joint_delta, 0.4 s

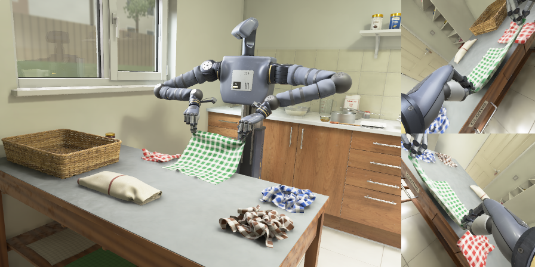R joints 36 61 -69 144 10 -68 66, 393 -146 155, 20 7 -98, 92 32 21, 0, tips 15 43 124, 25 49 125, 7 49 127, -10 43 56, -22 42 51. L joints 83 63 -115 135 16 -43 72, 427 138 155, 17 -12 -98, -81 55 -21, 0, tips 14 -45 124, 24 -48 125, 6 -51 125, -10 -43 56, -22 -42 51. Torso joints 759. Base. Camera 1751 604 463, -87 -45 -21, -47 88 4

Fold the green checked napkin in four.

R494500494495489506503500t506537478i492480489m496479486r499500500l500500500 L491498498495487502506500t507463478i493518491m497519488r500500500l500500500 T539 B500500500
